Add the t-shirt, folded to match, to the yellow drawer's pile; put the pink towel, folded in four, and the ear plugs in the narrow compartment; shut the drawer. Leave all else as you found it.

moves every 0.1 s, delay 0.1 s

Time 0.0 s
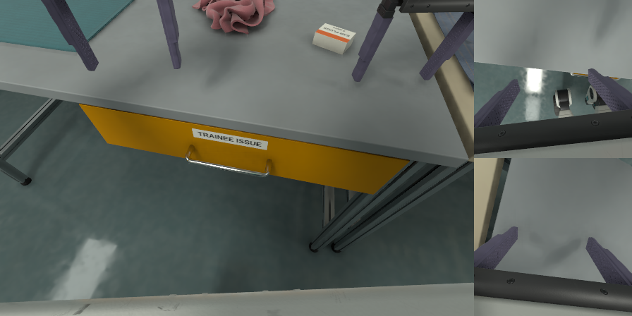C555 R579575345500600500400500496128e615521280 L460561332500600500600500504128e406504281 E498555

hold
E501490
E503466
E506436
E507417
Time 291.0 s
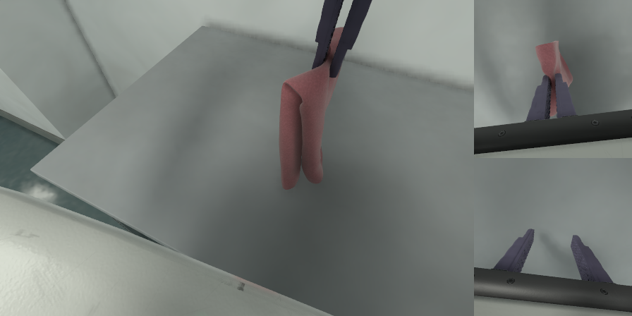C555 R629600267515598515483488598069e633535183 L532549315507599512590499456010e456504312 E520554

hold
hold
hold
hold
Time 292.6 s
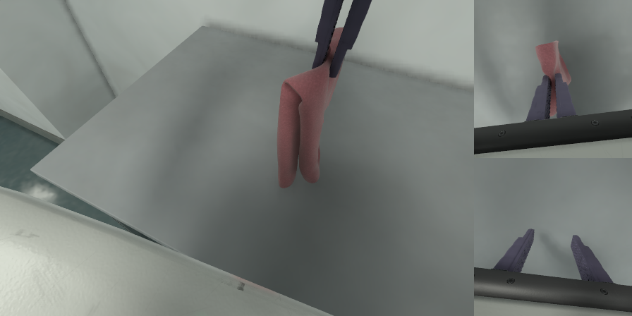C555 R629600267515598515483488598069e633535183 L532549315507599512590499456010e456504312 E520554

hold
E497500
E484497
E461492
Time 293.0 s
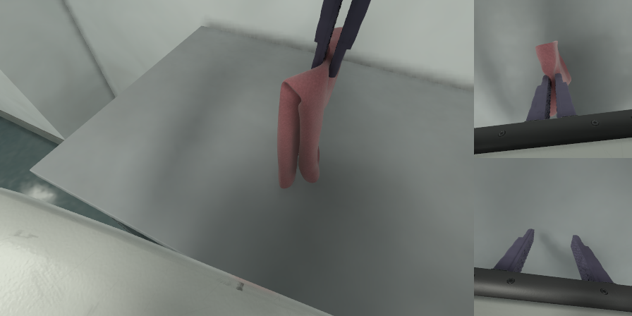C554 R628600269515598515482488598069e634535186 L531549316507599512591499458010e454504312 E519554

E432486
E402480
E376475
E356471
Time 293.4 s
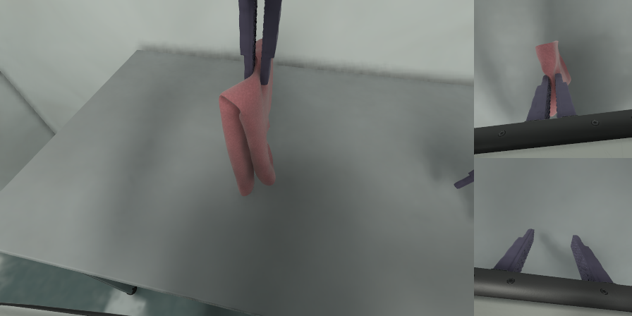C550 R604601311508598519447488584069e640537235 L497551319502599514600499494010e427506287 E498550

E343469
E338468
L500499500500499501500 E341468
E352470
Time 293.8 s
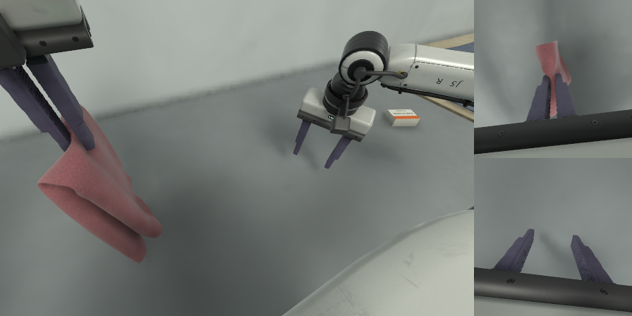C542 R526605356494598520406488531069e602540320 L439554292492599512580500559010e405509224 E458542

L500500500 E370474
E395479
E426485
E458492
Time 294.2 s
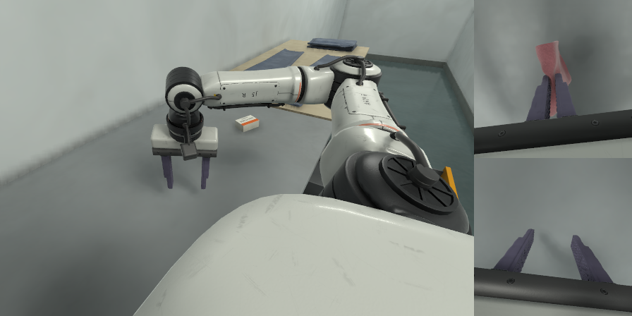C536 R460607350485598515402488482069e544543355 L414557253487599506542500591010e418512177 E429536

hold
hold
hold
hold
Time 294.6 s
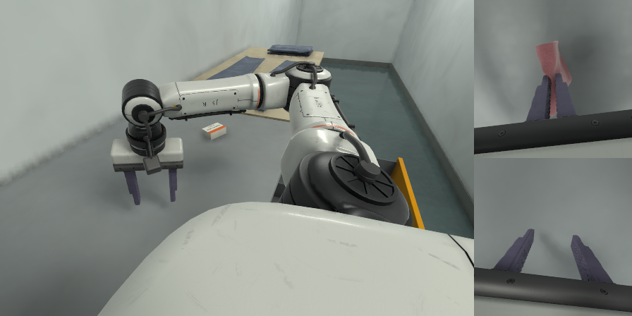C536 R452608347484598514404488475069e535543358 L412557247487599505536500593010e421512171 E426536

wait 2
R500500501
R501500502500501500500
R502499504500504501500
R502498508499506502503
R503497512498509503500
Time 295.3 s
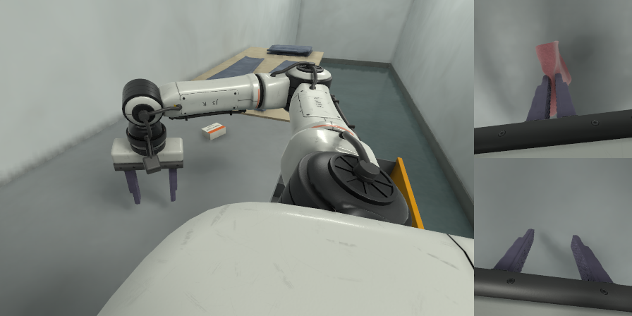C536 R453607348484598514403487479069e537544358 L412557247487599505536500593010e421512171 E426536

R505497516498512503505
R506496520498514504500
R507496522498516504500
R507496523498517505500
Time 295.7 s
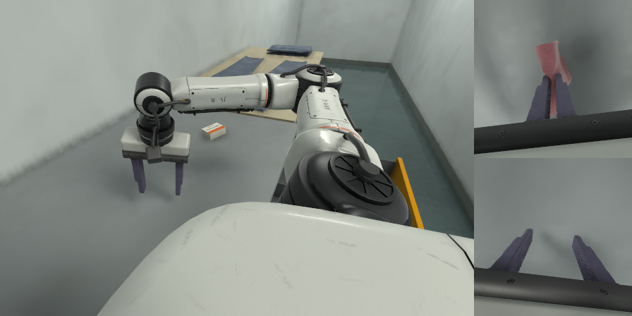C536 R455606356481597514402481498074e543545356 L412557247487599505536500593010e421512171 E426536

R507496523498517505504
R507495523498516504500
R507495523498516504500
R507496524498517505500
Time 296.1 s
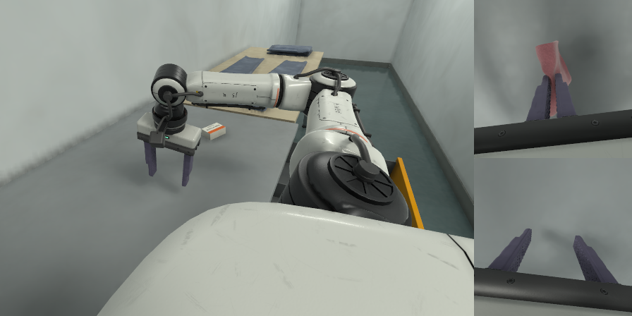C536 R458604366478596516406475523078e548546355 L412557247487599505536500593010e421512171 E426536

R507496524499517505504
R507495523498517505500
R507495523498517505500
R507495524498517504500
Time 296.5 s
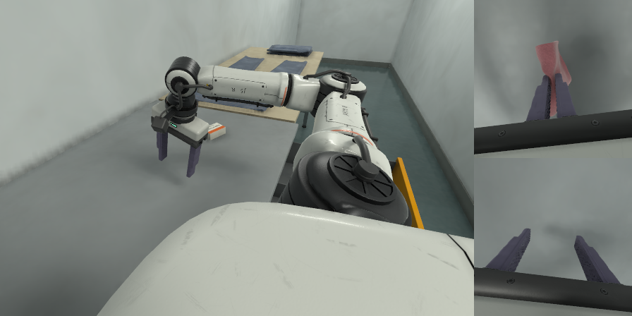C536 R461602377475595518418470548082e552547353 L412557247487599505536500593010e421512171 E426536

R507496524498516504503e503504498
R507496523498516505500e504505498
R508495524499517505500
R508495524499517505500
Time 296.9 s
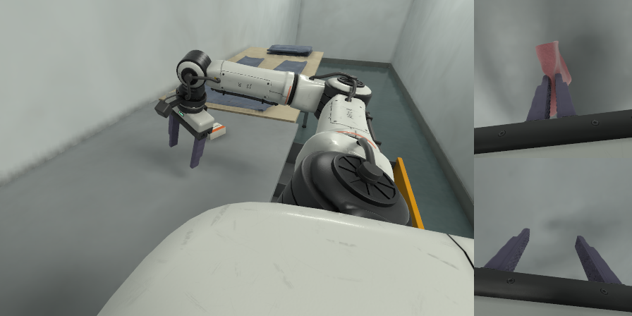C536 R464600387474594521435467568085e553548353 L412557247487599505536500593010e421512171 E426536

R507496523498517505504
R507497523497517505500
R507497524497516505500
R507498524498516505500
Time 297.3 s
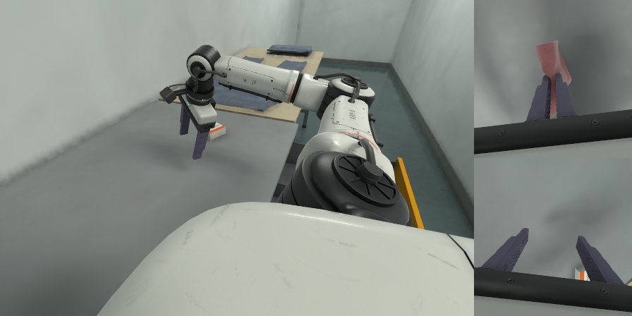C536 R467598397473593525457465583089e554548352 L412557247487599505536500593010e421512171 E426536

R507499524497516505505
R507500524497516506500
R507502524497516506500
R507502524496516507500
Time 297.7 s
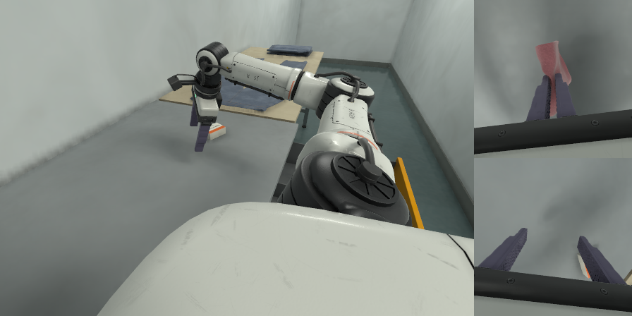C536 R470598408471592527482467593094e554548353 L412557247487599505536500593010e421512171 E426536

R506502524496515507504e498503500
R506502524497515507500
R506502524497516506500
R506503524496516506500
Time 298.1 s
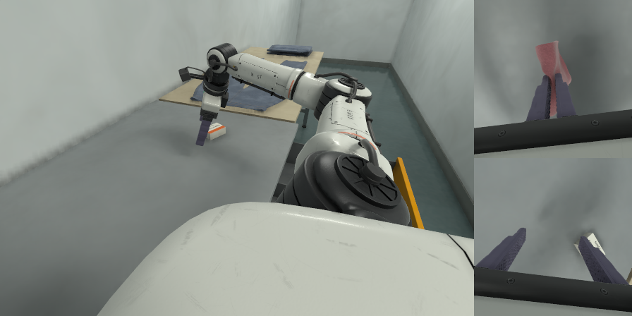C536 R473599419468591528508473596098e552548353 L412557247487599505536500593010e421512171 E426536

R506502524496515507504
R507502525497516507500
R507502525497516507503
R507502524496516506500
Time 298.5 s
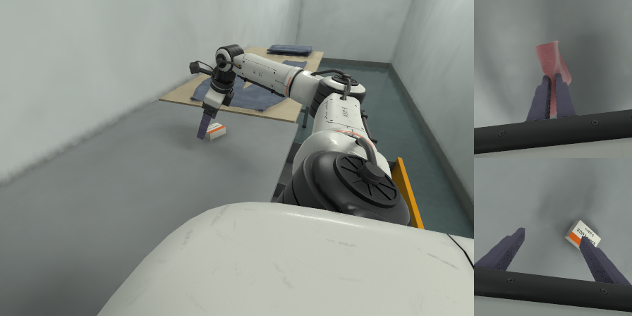C536 R476600429466589530533481592105e549547354 L412557247487599505536500593010e421512171 E426536

R507503524496516506500
R506503524497515507500
R507502524497515507504
R506501522497514506500
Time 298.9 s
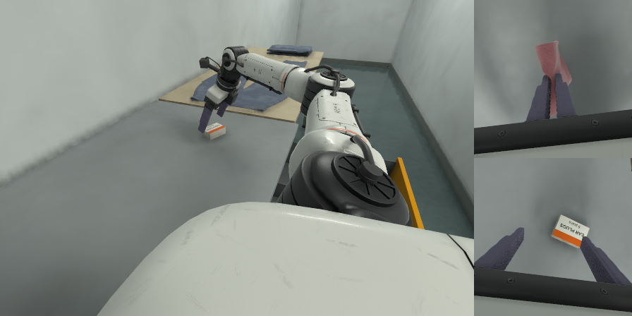C536 R479601440465588533555491583109e544546356 L412557247487599505536500593010e421512171 E426536

R505501519497512505500
R504501515498510504500
R503501511499507502500
R502501506500504501500
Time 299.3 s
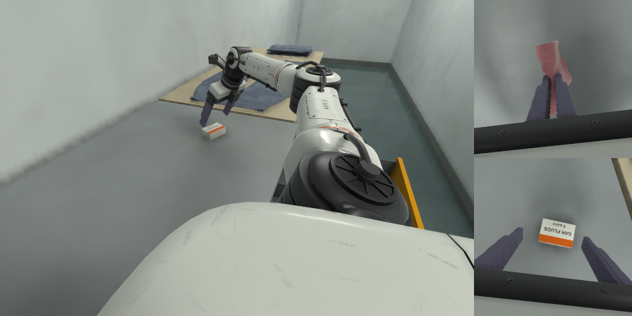C536 R481602448465587535569499572109e539544357 L412557247487599505536500593010e421512171 E426536

R500501503
hold
R500500500500500500500
hold
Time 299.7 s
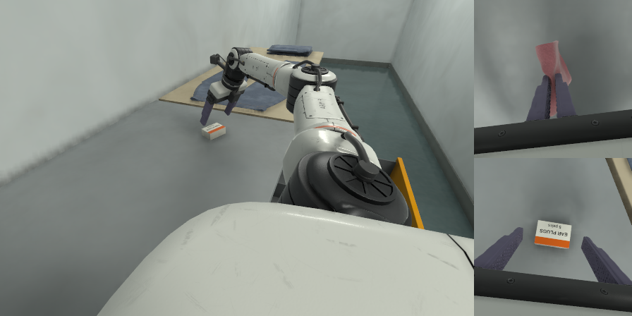C536 R481602449465587536571500571109e538544357 L412557247487599505536500593010e421512171 E426536

hold
R500500501
R500501501
R499505501
R499508502500500500497
R498512503
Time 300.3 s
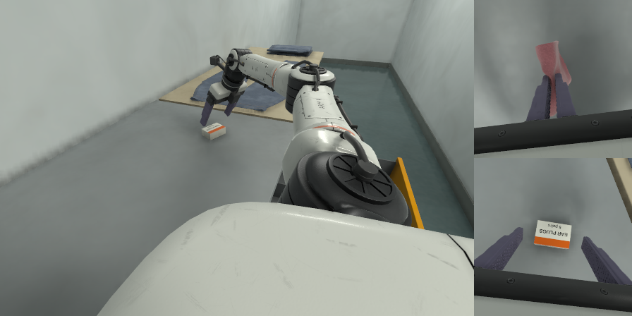C536 R481604449465587536571500571109e537544358 L412557247487599505536500593010e421512171 E426536

R497515504
R497518505
R497519506500500500496
R496517505
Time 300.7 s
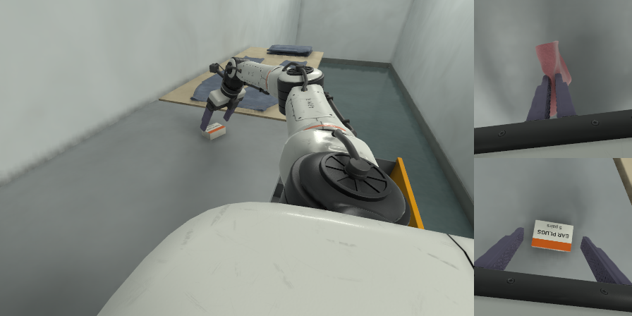C536 R480612451465587535571500571103e531545358 L412557247487599505536500593010e421512171 E426536

R496515504
R497513504
R497511504500500500497
R497508503
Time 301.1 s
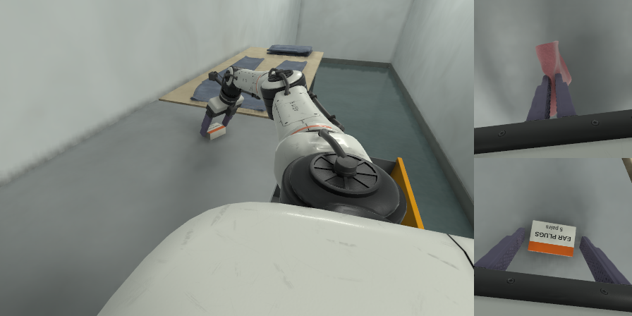C536 R478618453464587535571500571100e525547359 L412557247487599505536500593010e421512171 E426536

R498506501
R500503501
hold
hold
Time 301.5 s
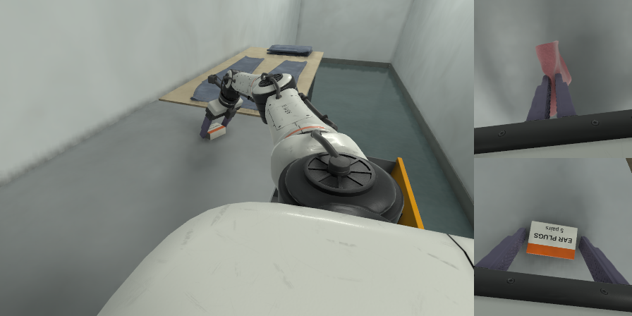C536 R478619454465587535571500571100e522548359 L412557247487599505536500593010e421512171 E426536

hold
R500500500500500500496
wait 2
R500501500500500500496
hold
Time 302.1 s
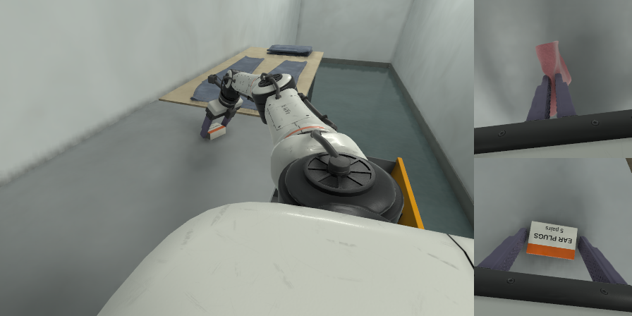C536 R478619454465587535571500571092e522549359 L412557247487599505536500593010e421512171 E426536

R500500500500500500496
hold
R500500500500500500496
hold
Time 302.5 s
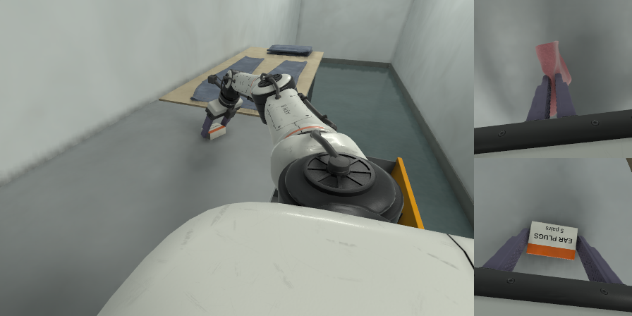C536 R478619454464587535571500571084e522549359 L412557247487599505536500593010e421512171 E426536

R500500500500500500496
hold
R500500500500500500496
hold
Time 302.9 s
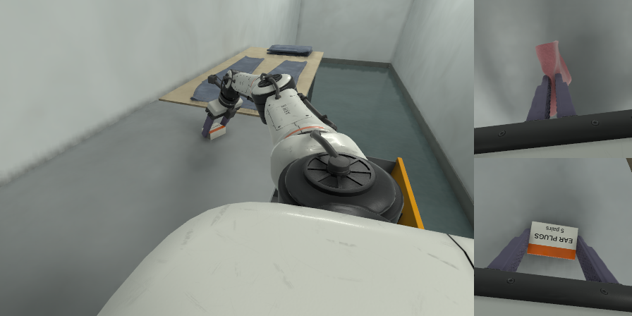C536 R477619454464587535571500571079e522549359 L412557247487599505536500593010e421512171 E426536

hold
hold
R500500500500500500496
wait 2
R500499500
R500498499
R501495498
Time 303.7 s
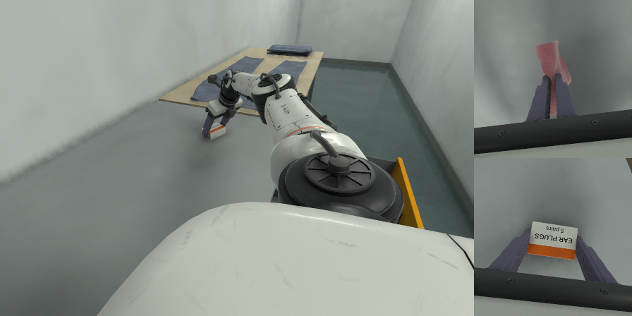C536 R478619453465587535571500571078e523548359 L412557247487599505536500593010e421512171 E426536

R501492497
R502487496
R501483494
R502480493
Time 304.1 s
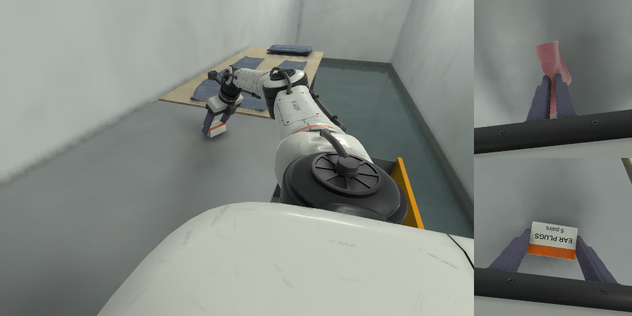C536 R478614452465587536571500571078e529545358 L412557247487599505536500593010e421512171 E426536

R502478492
R502479493
R502482494
R502486495
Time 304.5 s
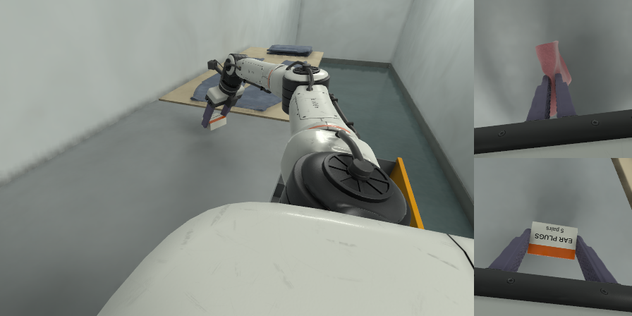C536 R479605449465586536571500571078e537544358 L412557247487599505536500593010e421512171 E426536

R501490496
R500495498
R500498499
hold
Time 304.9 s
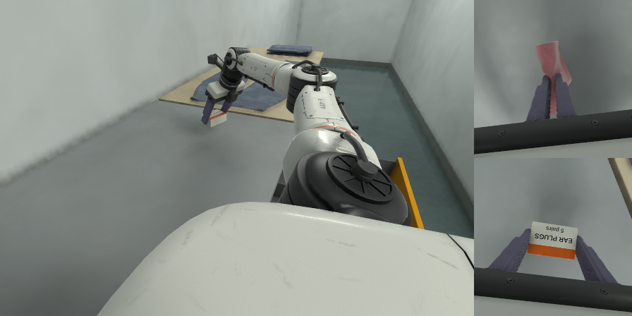C536 R479602448465587535571500571078e538544357 L412557247487599505536500593010e421512171 E426536

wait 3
R500500499
R499499496
R498497491500499500500
R497495485500498500500
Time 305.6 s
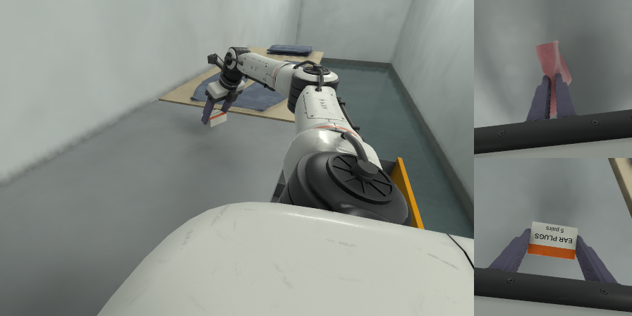C536 R479601446464587535571500571078e541545357 L412557247487599505536500593010e421512171 E426536

R496493475500497500500
R494490466500496500500
R493488460499496500500
R491488456499495500500
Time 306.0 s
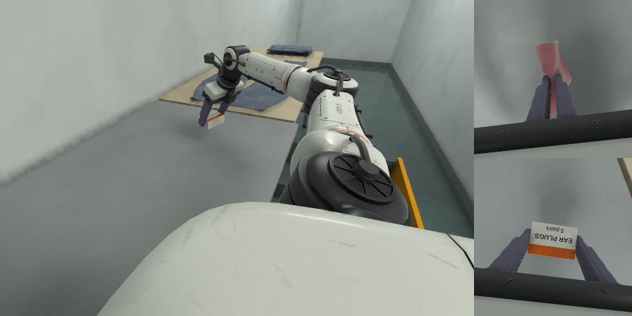C536 R477598434463586535567499574078e551547353 L412557247487599505536500593010e421512171 E426536

R491488454499495500500
R491487454499495500500e516507492
R490489454499494500500e513507493
R487491454499494500500e509504495
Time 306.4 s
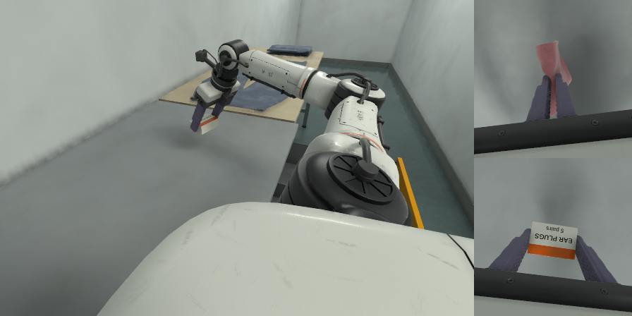C536 R473592415461586532562499578078e560550349 L412557247487599505536500593010e421512171 E426536

R485492454499494500500e507502496
R483495454498494500500e504500498
R480497455498493500500e498500501
R479498455499493500500
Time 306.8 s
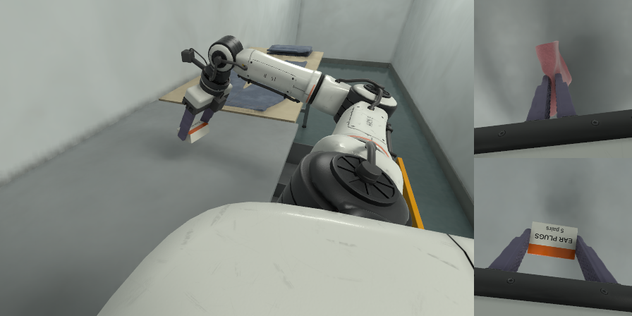C536 R466589395458586528555500583078e562550348 L412557247487599505536500593010e421512171 E426536

R478498455500493500500
R478499455499493500500
R478499456499493500500
R478499456499493500500
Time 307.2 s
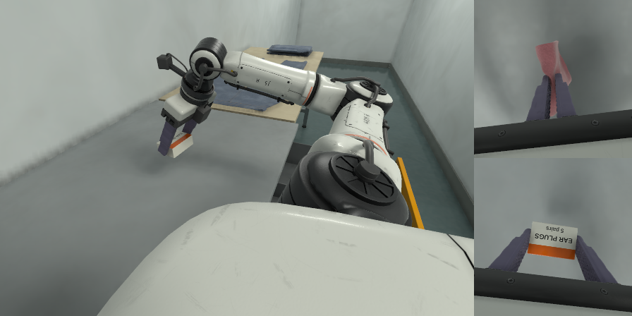C536 R457588375456586524546500589078e558548350 L412557247487599505536500593010e421512171 E426536

R478498456499493500500
R479498456500492500500
R479499456500493500500
R479498457499493500500
